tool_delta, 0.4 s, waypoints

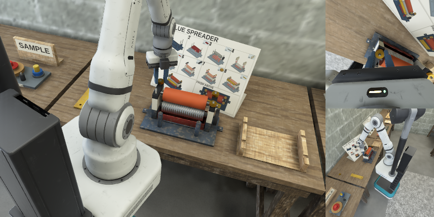R 28 633 867, 0 100 0, 96 0 27, 25. Base. Camera 794, 4 67 74, 100 -6 0

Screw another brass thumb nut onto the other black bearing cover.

R500499501500500516515 B500500500
